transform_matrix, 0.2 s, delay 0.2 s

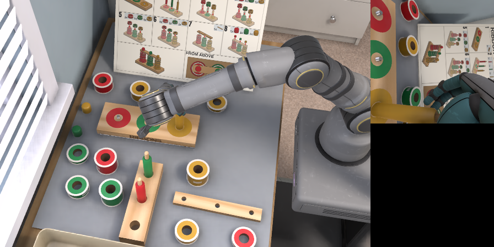R 499 23 894, -45 -25 -86, 47 -88 1, 30, tips 12 18 104, 20 60 106, 5 60 105. Base. Camera 385 718 1848, 8 -56 -83, -99 -16 2
matrix: 0.758 0.468 -0.455 0.499 0.397 -0.883 -0.249 0.023 -0.518 0.009 -0.855 0.894; gripper: 0.030; thumb: 0.012 0.018 0.104; index: 0.020 0.060 0.106; middle: 0.005 0.060 0.105
base: 0.000 0.000 0.000

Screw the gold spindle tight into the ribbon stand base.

matrix: 0.316 0.895 -0.314 0.498 0.624 -0.445 -0.642 0.025 -0.714 0.007 -0.700 0.893; index: 0.021 0.060 0.105
